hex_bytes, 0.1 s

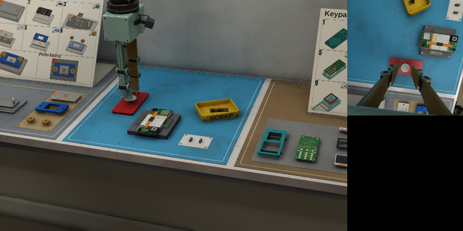R -159 738 1562, 0 100 0, -32 0 -95, 48. Camera 796, -2 47 88, 100 4 0

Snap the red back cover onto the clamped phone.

800803842800800800BAB
